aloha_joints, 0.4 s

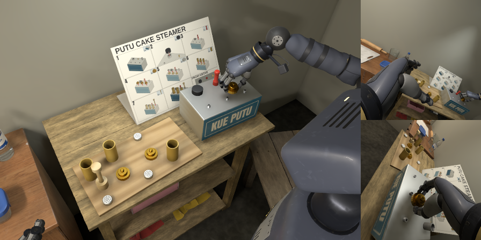R joints 126 98 -116 110 108 -65 -46, 437 -430 166, 17 -8 -98, 61 79 4, 39, tips 15 19 124, 24 73 125, 7 73 125, -10 42 56, -22 42 51. L joints 28 42 49 133 100 -97 73, 349 292 401, 22 -92 -32, -97 -18 -16, 96, tips 15 12 123, 21 -106 124, 4 -106 125, -13 -107 122, -28 -104 102. Torso joints 624. Camera 133 315 859, 38 -54 -75, -80 -59 2
[0.484, 0.736, 0.851, 2.330, 1.750, -1.685, 1.278, 1.00, 0.015, 0.012, 0.123, 0.021, -0.106, 0.124, 0.004, -0.106, 0.125, -0.013, -0.107, 0.122, -0.028, -0.104, 0.102, 2.201, 1.716, -2.030, 1.921, 1.876, -1.130, -0.798, 0.40, 0.015, 0.019, 0.124, 0.024, 0.073, 0.125, 0.007, 0.073, 0.125, -0.010, 0.042, 0.056, -0.022, 0.042, 0.051, 0.624]

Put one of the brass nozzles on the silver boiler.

[0.485, 0.737, 0.850, 2.328, 1.750, -1.685, 1.278, 1.00, 0.015, 0.012, 0.123, 0.021, -0.106, 0.124, 0.004, -0.106, 0.125, -0.013, -0.107, 0.122, -0.028, -0.104, 0.102, 2.197, 1.677, -2.046, 1.677, 2.079, -1.396, -1.057, 0.25, 0.016, 0.037, 0.121, 0.023, 0.064, 0.123, 0.006, 0.065, 0.123, -0.011, 0.042, 0.056, -0.022, 0.042, 0.051, 0.624]
